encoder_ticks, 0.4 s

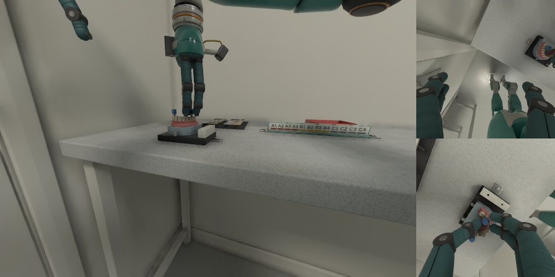R joints 122 41 -70 89 99 -97 -115, 505 -2 72, 0 1 -100, -98 -20 0, 13, tips 0 -16 145, 12 15 146, -12 14 146. L joints 162 -17 111 107 62 100 -146, 452 231 193, 0 0 -100, 0 -100 0, 126, tips 0 75 145, 12 -74 147, -12 -74 147. Torso joints 369. Base. Camera 186 -10 81, 96 -10 -24, -11 -99 0
3432,2515,1254,3066,3171,947,739,13,0,-16,145,12,15,146,-12,14,146,3892,1859,3310,3260,2748,3181,384,126,0,75,145,12,-74,147,-12,-74,147,369,0,0,2048

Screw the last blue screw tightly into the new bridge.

3406,2512,1287,3077,3151,926,220,6,0,-12,145,12,11,146,-12,10,146,3888,1857,3313,3262,2751,3177,383,126,0,75,145,12,-74,147,-12,-74,147,371,0,0,2048
